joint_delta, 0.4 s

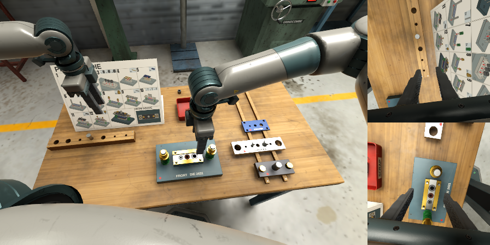R joints 92 11 -105 123 -96 77 4, 409 23 159, 0 -1 -100, -95 -31 0, 76. L joints 108 74 -115 127 89 -81 -19, 449 401 208, -1 0 -100, 95 31 -1, 36. Torso joints 857. Base. Head 12 56. Camera 125 17 690, 55 11 -83, 20 -98 0

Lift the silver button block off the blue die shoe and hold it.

R447449470480438489548500 L500499500500500500501500 B500500500
